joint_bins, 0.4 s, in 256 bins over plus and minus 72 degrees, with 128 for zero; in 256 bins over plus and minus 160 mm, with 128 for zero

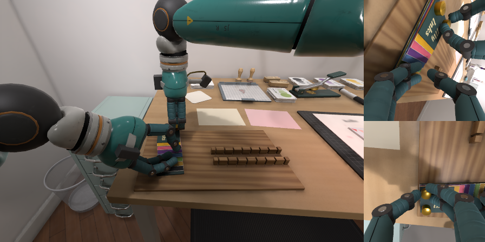R joints 78 15 -57 61 -120 90 50, 530 9 44, 0 0 -100, -100 -10 0, 10, tips 0 -14 145, 12 10 145, -12 15 148. L joints 26 32 -34 115 -137 55 -5, 425 17 43, 39 -66 -65, 42 -50 76, 8, tips 0 13 145, 12 -12 147, -12 -12 147. Torso joints 462. Base. Head -1 35. Camera 195 -2 286, 82 -1 -57, -2 -100 0

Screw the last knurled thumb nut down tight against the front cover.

128 128 128 128 128 128 128 43 128 124 128 128 134 129 128 130 127 128 128 128 128 128 128 128 21 128 128 128 128 128 128 128 128 128 128 128 128 128 128 128
